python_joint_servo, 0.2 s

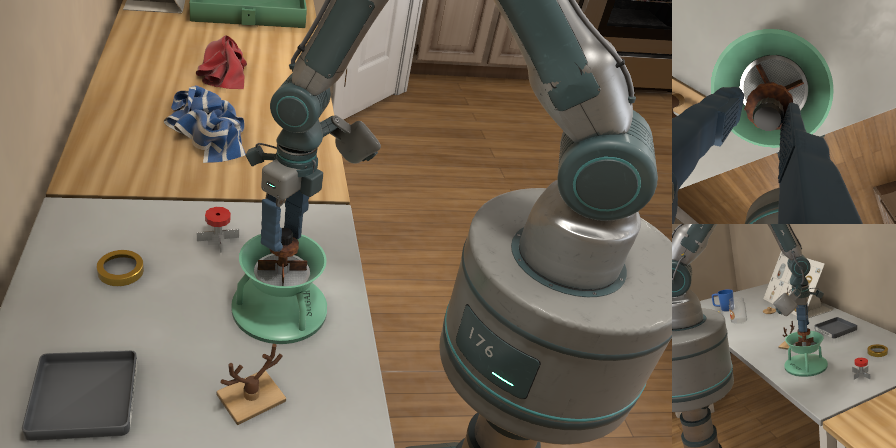R joints 57 34 123 0 23 -161, 276 -371 176, 0 0 -100, -97 -24 0, 40. Torso joints 274. Base. Camera 870 352 920, -55 -57 -61, -77 63 10
arm.servo_j([0.987, 0.593, 2.149, 0.003, 0.395, -2.805])
arm.gripper.move(0.040)
torso.move(0.274)
base.move(0.000, 0.000, 0.000)

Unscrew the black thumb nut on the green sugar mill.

arm.servo_j([0.981, 0.585, 2.170, 0.000, 0.383, -2.353])
